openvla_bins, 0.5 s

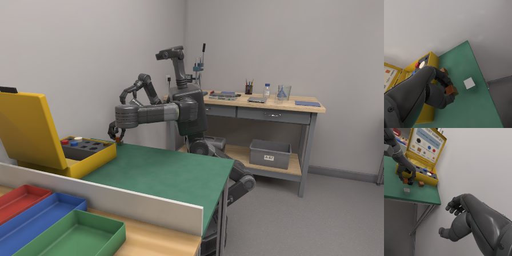R -438 -169 1665, -15 99 5, -72 -8 -69, 48, tips 15 15 124, 21 78 125, 4 79 125, -13 79 121, -27 81 109. L -428 56 1389, -7 96 28, 100 8 -1, 17, tips 15 -30 124, 24 -62 126, 6 -62 125, -10 -41 57, -21 -40 52. Base. Camera 1307, 2 -96 -29

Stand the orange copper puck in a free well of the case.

128 128 128 128 128 128 129 128 128 128 128 128 128 128 128 128 128 128 128 128 128 128 98 102 111 129 138 130 7 128 128 128 128 128 128 128 128 128 128 126 127 128 128 128 128 128 128
